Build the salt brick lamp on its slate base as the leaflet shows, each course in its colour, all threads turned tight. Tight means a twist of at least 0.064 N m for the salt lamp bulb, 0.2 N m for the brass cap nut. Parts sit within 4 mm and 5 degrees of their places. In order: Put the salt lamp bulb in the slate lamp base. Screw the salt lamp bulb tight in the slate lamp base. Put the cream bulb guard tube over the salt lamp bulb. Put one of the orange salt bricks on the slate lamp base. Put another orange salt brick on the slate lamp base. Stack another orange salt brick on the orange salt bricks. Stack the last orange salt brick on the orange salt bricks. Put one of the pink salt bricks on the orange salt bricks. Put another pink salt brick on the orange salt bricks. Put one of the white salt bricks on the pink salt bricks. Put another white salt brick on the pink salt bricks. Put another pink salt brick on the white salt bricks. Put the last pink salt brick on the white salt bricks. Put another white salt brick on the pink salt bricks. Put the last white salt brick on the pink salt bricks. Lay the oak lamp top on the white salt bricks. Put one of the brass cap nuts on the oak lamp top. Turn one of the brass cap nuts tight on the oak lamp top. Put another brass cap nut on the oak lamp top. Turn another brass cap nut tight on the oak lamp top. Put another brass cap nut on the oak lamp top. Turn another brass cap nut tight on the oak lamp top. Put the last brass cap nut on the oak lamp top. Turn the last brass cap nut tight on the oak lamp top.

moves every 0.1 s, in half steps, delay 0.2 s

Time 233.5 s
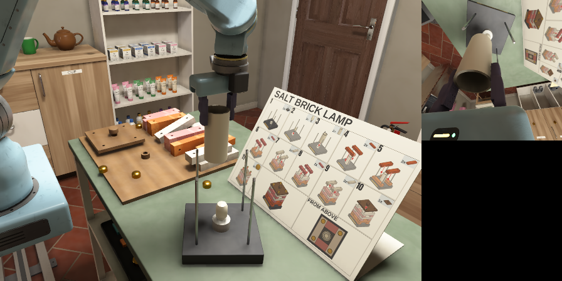C527 R513572400500600500584500554049e442480393

R505564489500478500500
R501548496500484500500
R500526500500492500500
hold
hold
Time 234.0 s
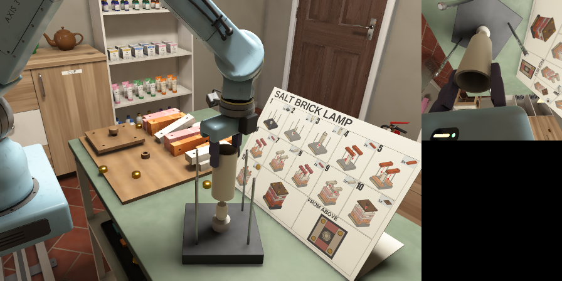C527 R515588396500600501573500569049e450486390

hold
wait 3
R498512498e505504491
R498528498
R498542498500498498500
R498546500
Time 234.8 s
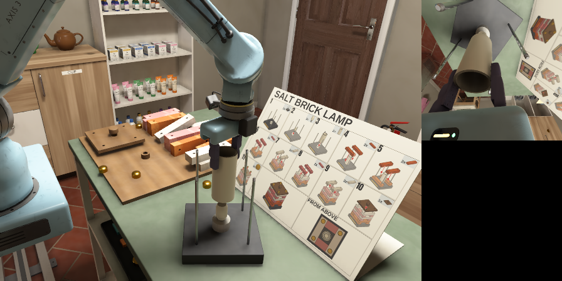C527 R514589396500600500573500569049e450486390

R500542500
R500536500
R500526500
R500516500
R500508500
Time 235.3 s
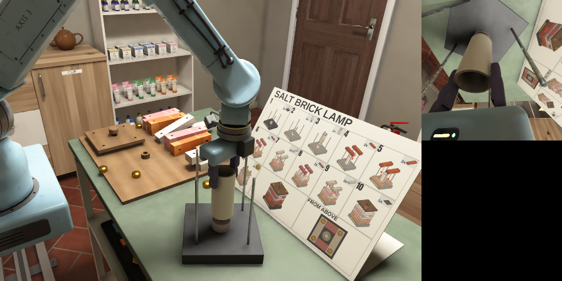C527 R514601396501600500572499569049e457492390

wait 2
R500498500
hold
R500504500
R500508500
R500510500
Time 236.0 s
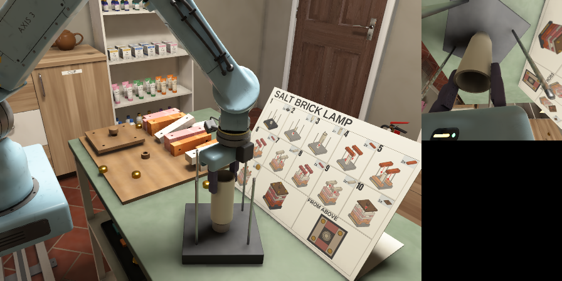C527 R514603396501600500572499569049e457492390

R500510500
R500510500
R500510500
R500510500
R500510500
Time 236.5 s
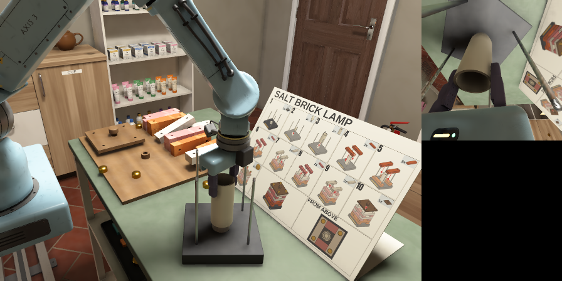C527 R514605396501600500572499569049e458493390

R500510500
R500510500
R500510500
R500510500
R500510500
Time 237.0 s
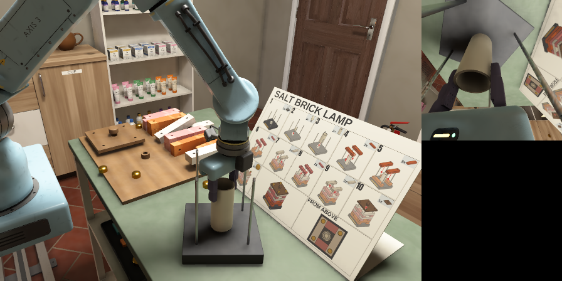C527 R514608396501600500572499570049e460495390

R500510500
R500500500
hold
hold
hold
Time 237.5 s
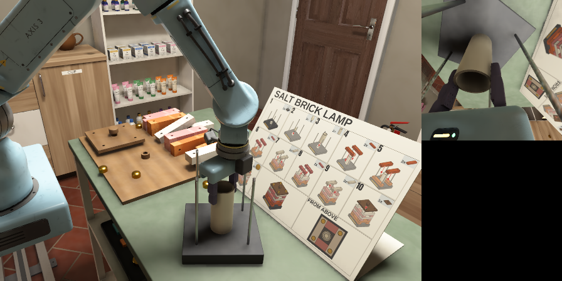C527 R514610396501600500572499569049e461496390

hold
hold
R502500502500500500510
R502500502500500500509
hold
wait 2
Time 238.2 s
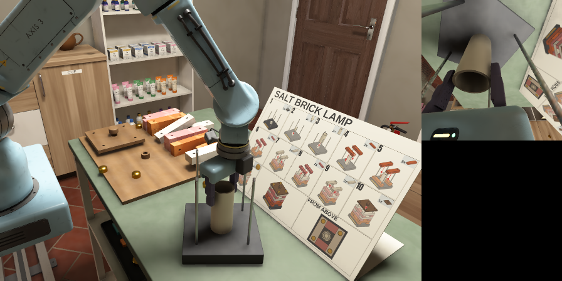C527 R514610396501600500572499569059e461496390

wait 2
R500484502
R502466502
R502446502
R502432502
R500426502
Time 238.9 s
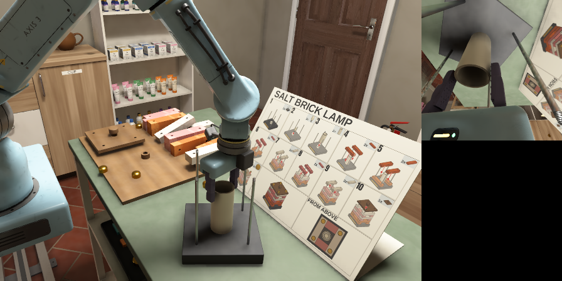C527 R515606397501600500572499569058e459494390

R500428500
R500440500
R500458500
R500480500
hold
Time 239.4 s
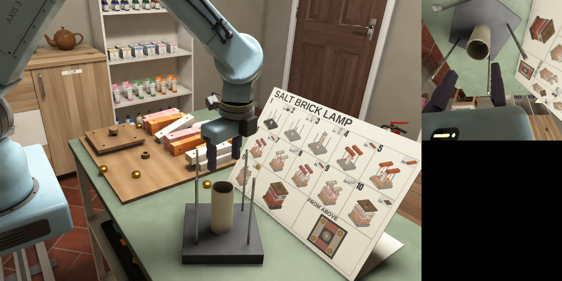C527 R515587397501600500572499569058e450486391

hold
hold
R490500516500496500460
R479500535500490500460
R466500557500482500460
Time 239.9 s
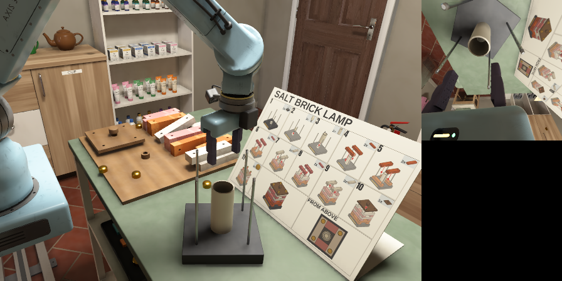C527 R515585397501600500572499570058e448485391

R456502571500478500460
R449502582500476500461
R446502587500474500500
R446504587500472500500e479490525
R446506587500472502500
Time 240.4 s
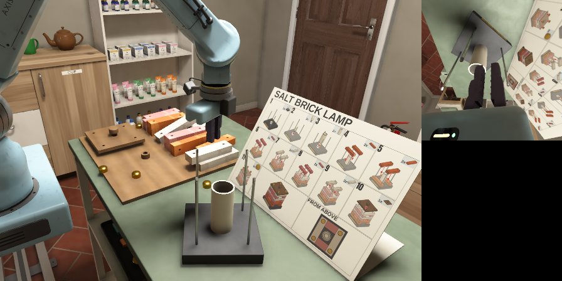C527 R503585416501600500557499582004e443481397

R446506587500472502500
R446508587500472500500
R448510586500474500500
R448512586500474500500
R448514586500474500500
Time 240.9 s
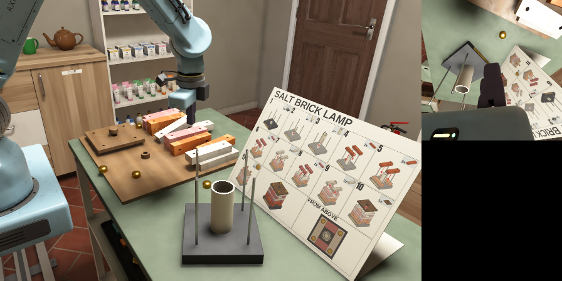C527 R488587440500600501533499594000e438480406

R446516587500472500500
R448518586500472500500
R449520584500474500500
R447522584500474500500
R447524584500472500500
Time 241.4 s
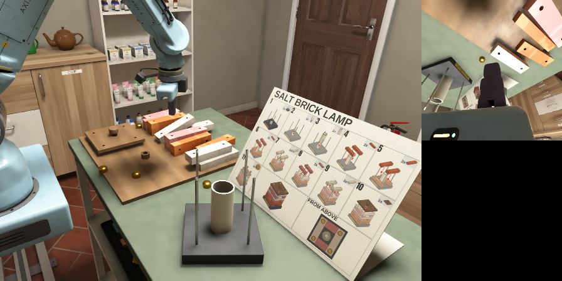C527 R474591464500600500508500600000e436481418

R449528584500472500500e505526552
R451530584500474500500
R449532582500474500500
R447534582500472500500
R449538582502472500500
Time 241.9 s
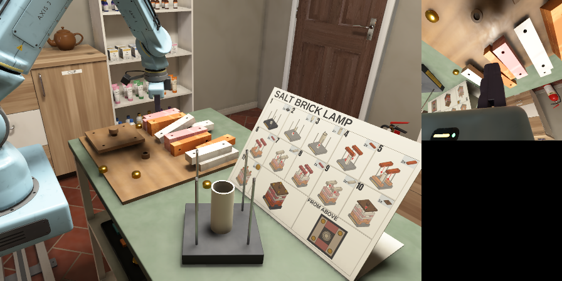C527 R459599487500600500483500598000e436488433

R451540580502474500500
R451542580500474500500
R453544579500472500500
R456544575500474500500
R459540566500478500500
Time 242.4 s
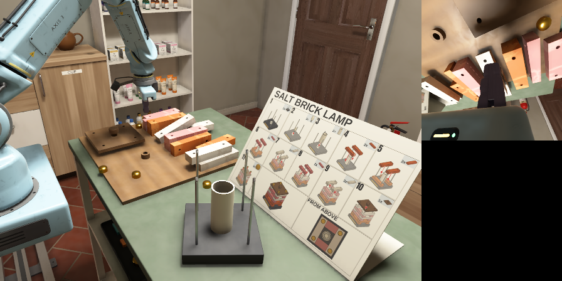C527 R445610510500600500458500591000e434499451

R467534553500482500500
R477524538502486500500
R488512518
hold
R500500500500500500500
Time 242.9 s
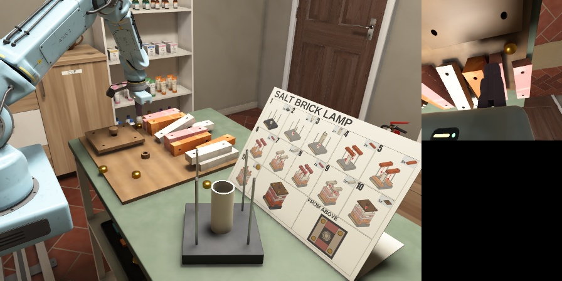C527 R436619524500600500442500582000e431512464

hold
R500502500
R500518500
R502536500e512526510
R505550503
R507552505
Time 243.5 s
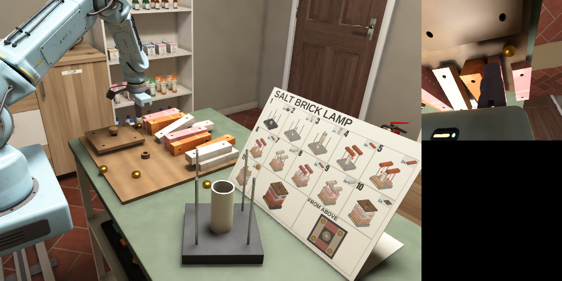C527 R436622524500600500442500581000e431513465

R509544507
R514526510
R518512512
R520508513
R520508513
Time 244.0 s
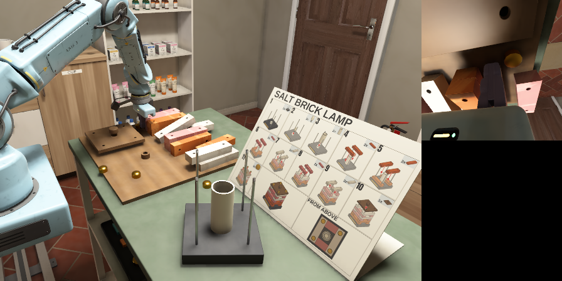C527 R439632526500600500442500582000e434522469

R522510513
R522510513
R522510513
R524510515
R524508513
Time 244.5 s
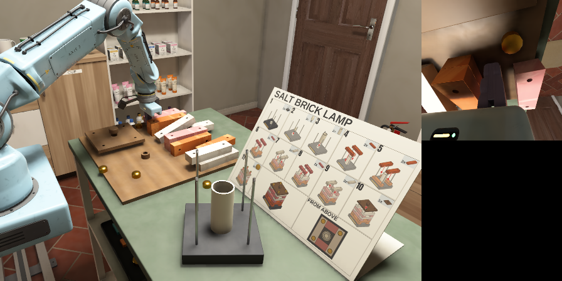C527 R444632530500600500442500582000e436525469

R520508511
R518506510
R508498503
R499484496
R491458493
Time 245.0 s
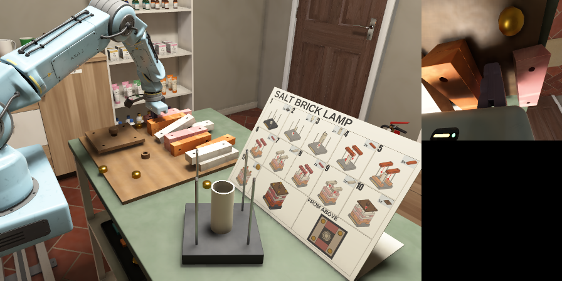C527 R449632533500600500442500582000e437529470

R489440493
R493444495
R495456497
R498476498
hold
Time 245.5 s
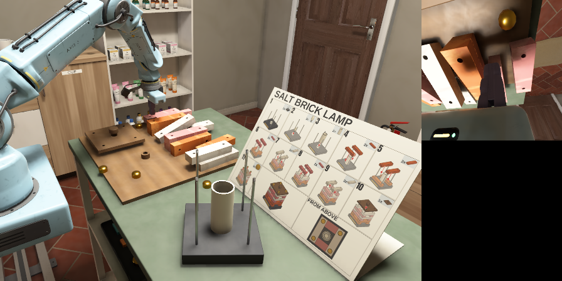C527 R447620532500600500442500582000e435521467

R500500500
hold
hold
R502502498 B500501500
R503502495 B500503500
R505500493 B500504500
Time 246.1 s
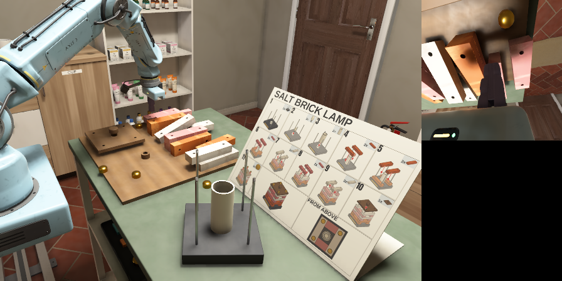C527 R447618532500600500442500582000e435518466

R507500489 B500506500
R508500487 B500508500
R510500486 B500510500
R514500482 B500511500
R515500478 B500512500
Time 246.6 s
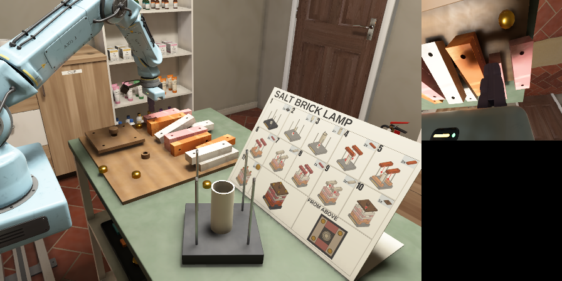C527 R446618532500600500442500582000e434517467

R515500478 B500513500
R515500478e518492483 B500514500
R517500477 B500515500
R517500475 B500516500
R516500473 B500516500
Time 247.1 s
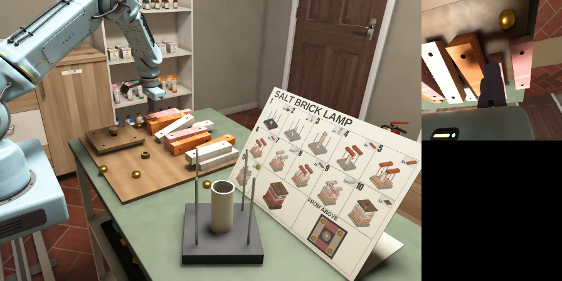C527 R447618532500600500442500582000e434515469

R518500473 B500516500
R519500475 B500516500
R518500473 B500516500
R515500476 B500515500
R515500478 B500514500
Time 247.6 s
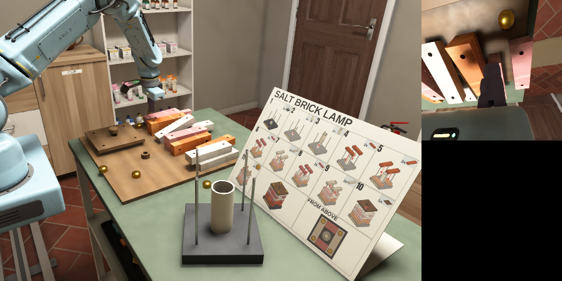C527 R447618532500600500442500582000e432512472

R515500478 B500513500
R513500480 B500512500
R512500482 B500511500
R510500484 B500510500
R508500489 B500508500
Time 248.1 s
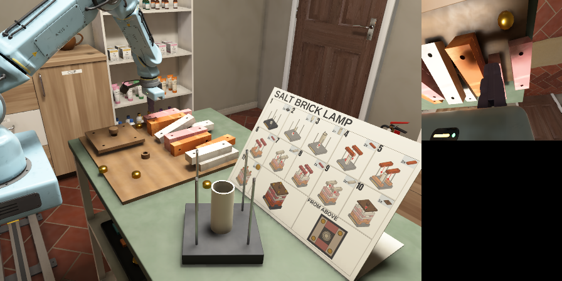C527 R446618532500600500442500582000e430510474

R508500489 B500506500
R505500491 B500504500
B500503500
hold
R500500500
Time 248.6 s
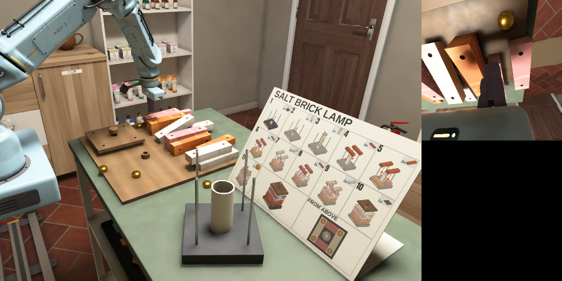C527 R446618532500600500442500582000e429509475

hold
hold
hold
R500498500498506502540
R500498498499514504540
R501496496499522504540
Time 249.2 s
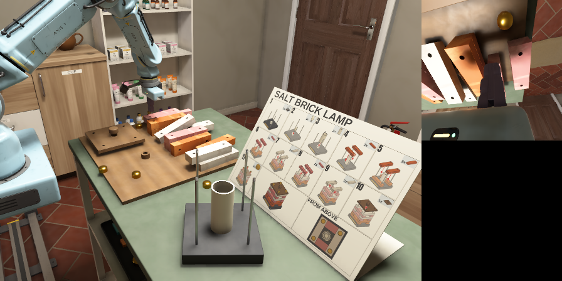C527 R446618532500600500442500582000e429509475

R501494496497528507540
R499494496495532509532
R499494496495534509500
R501494496497534510500
R501494494497534510500
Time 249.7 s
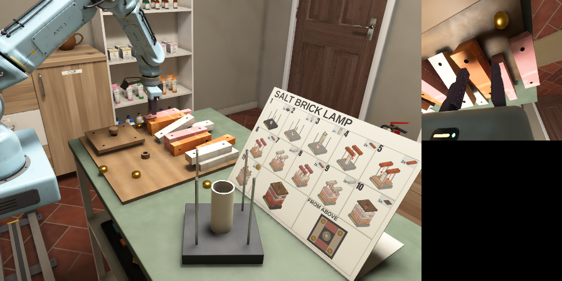C527 R446617531494600498462500592045e430509475

R501496494497534510500
R501494496499534510500
R501496496499536510500
R501496494499536510500
R501496496501534510500
